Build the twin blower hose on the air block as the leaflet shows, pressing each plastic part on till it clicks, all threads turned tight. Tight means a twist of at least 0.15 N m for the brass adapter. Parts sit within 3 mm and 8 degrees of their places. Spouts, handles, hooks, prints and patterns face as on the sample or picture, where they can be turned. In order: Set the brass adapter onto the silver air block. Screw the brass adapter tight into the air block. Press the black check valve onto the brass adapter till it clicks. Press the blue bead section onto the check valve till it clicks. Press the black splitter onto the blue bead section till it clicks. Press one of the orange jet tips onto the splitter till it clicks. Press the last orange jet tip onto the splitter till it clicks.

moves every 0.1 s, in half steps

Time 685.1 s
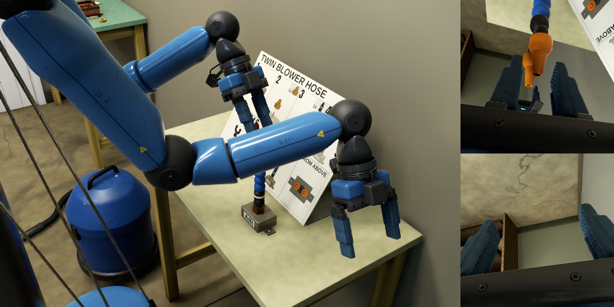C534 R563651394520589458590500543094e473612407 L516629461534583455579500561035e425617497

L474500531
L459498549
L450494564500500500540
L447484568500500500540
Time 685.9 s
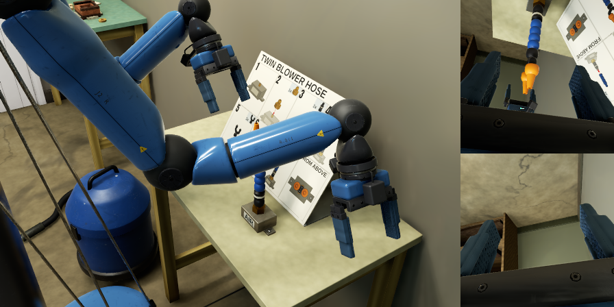C534 R563651394520589458590500543094e473612407 L499625482534583455579500561088e413621503

hold
L500500500
hold
hold
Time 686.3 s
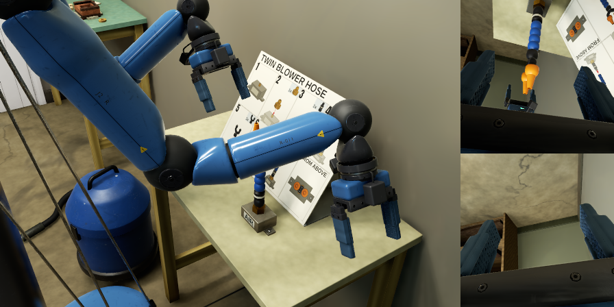C534 R563651394520589458590500543094e473612407 L499625483534583455579500561093e413621504

hold
hold
hold
hold
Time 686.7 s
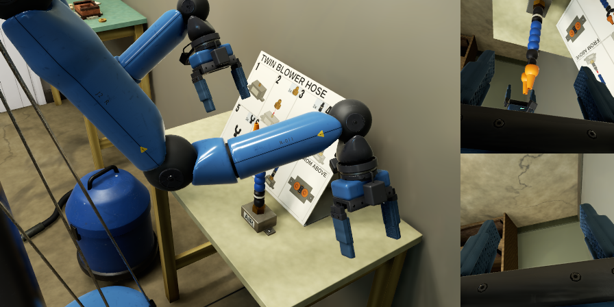C534 R563651394520589458590500543094e473612407 L499625483534583455579500561093e413621504

done
